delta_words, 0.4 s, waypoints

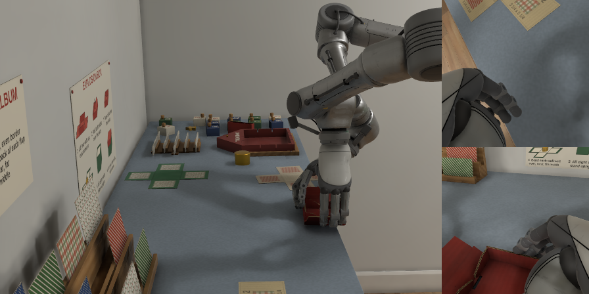R 237 556 1517, -2 83 -56, -100 1 5, 89, tips 10 2 135, 25 106 135, 7 108 134, -11 113 131. L 214 510 1353, 1 91 41, 2 -41 91, 71, tips 11 -2 134, 25 -88 136, 6 -90 135, -11 -89 131. Base. Camera 591, -1 26 97, 100 3 0

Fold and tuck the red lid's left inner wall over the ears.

R left 19 down 1 away 1 ccw 2 close 14t495503500i500486501m500492502r500485501 L left 2 down 16 away 2 tipaway 0 close 32t503483500i500518500m500519500r500518500 B500500500
